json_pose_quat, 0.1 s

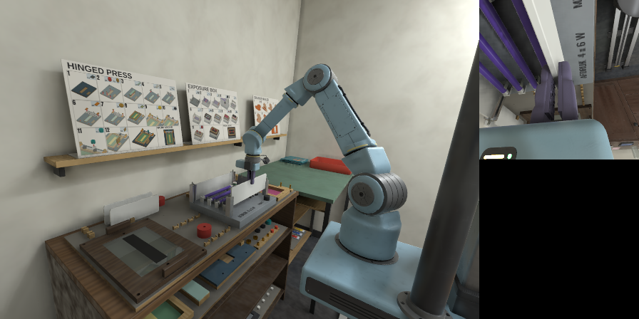R 522 -84 958, 0 0 -100, -100 1 0, 5. Base. Camera 61 704 1254, 54 -81 -21, -82 -57 6
{"arm": {"position": [0.522, -0.084, 0.958], "rotation": [0.000, -0.705, 0.709, 0.002], "gripper": 0.005}, "base": [0.000, 0.000, 0.000]}

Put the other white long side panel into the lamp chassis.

{"arm": {"position": [0.522, -0.084, 0.940], "rotation": [0.001, -0.705, 0.709, 0.001], "gripper": 0.000}}
